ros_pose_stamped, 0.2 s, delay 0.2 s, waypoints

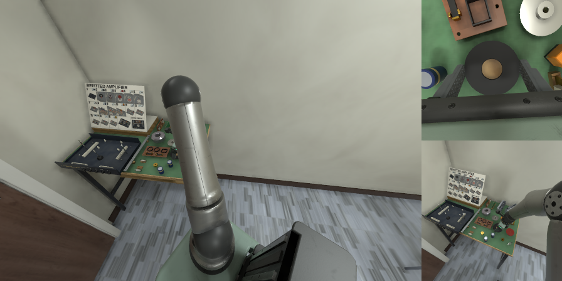R 495 -248 23, 32 12 -94, 34 -94 0, 84. Camera -18 85 688, 43 -57 -70, -80 -60 0
pose: {position: {x: 0.4948, y: -0.2480, z: 0.0233}, orientation: {x: -0.970, y: -0.169, z: -0.173, w: 0.030}}
gripper: {position: 0.0839}

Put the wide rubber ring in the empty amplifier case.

pose: {position: {x: 0.4948, y: -0.2481, z: 0.0633}, orientation: {x: -0.970, y: -0.173, z: -0.170, w: 0.034}}
gripper: {position: 0.0741}
